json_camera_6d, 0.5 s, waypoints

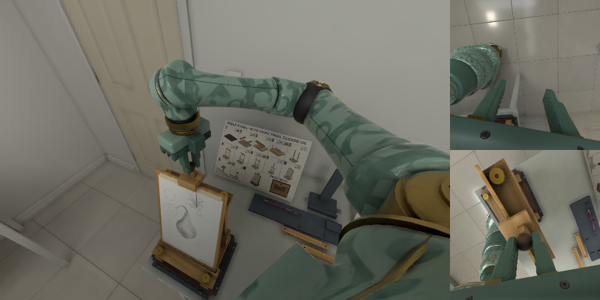R -87 41 467, 0 74 67, 64 -52 57, 22. L -515 327 232, 1 75 66, -71 -46 53, 54. Base. Head -35 42. Camera 767, 0 -74 -67
{"right": {"position": [-0.087, 0.041, 0.467], "rotation": [-0.768, -0.431, 0.473, 0.640, -0.516, 0.569], "gripper": 0.022}, "left": {"position": [-0.515, 0.327, 0.232], "rotation": [-0.704, 0.475, -0.528, -0.710, -0.464, 0.529], "gripper": 0.054}, "base": [0.000, 0.000, 0.000], "head": [-0.610, 0.733]}

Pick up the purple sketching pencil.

{"right": {"position": [-0.086, 0.027, 0.455], "rotation": [-0.769, -0.429, 0.475, 0.640, -0.513, 0.572], "gripper": 0.036}, "left": {"position": [-0.516, 0.328, 0.232], "rotation": [-0.704, 0.475, -0.528, -0.710, -0.464, 0.529], "gripper": 0.054}, "base": [0.000, 0.000, 0.000], "head": [-0.609, 0.733]}
